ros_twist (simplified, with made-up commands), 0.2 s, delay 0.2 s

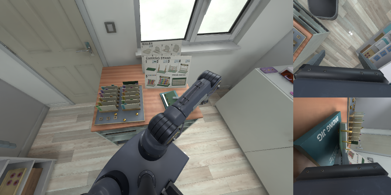R 177 -560 43, 82 51 -28, 16 26 95, 1. L 471 357 301, 0 0 -100, 0 100 0, 110. Base. Head -46 56. Camera 21 -53 755, 39 -40 -83, -72 -69 0

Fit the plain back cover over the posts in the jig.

right_twist: {linear: {x: 0.000, y: 0.000, z: 0.000}, angular: {x: 0.00, y: 0.00, z: 0.00}}
right_gripper: {position: 0.016}
left_twist: {linear: {x: 0.000, y: 0.000, z: 0.000}, angular: {x: 0.00, y: 0.00, z: 0.00}}
left_gripper: {position: 0.110}
cmd_vel: {linear: {x: 0.000, y: 0.000}, angular: {z: 0.00}}
head: {pan: 0.00, tilt: 0.00}
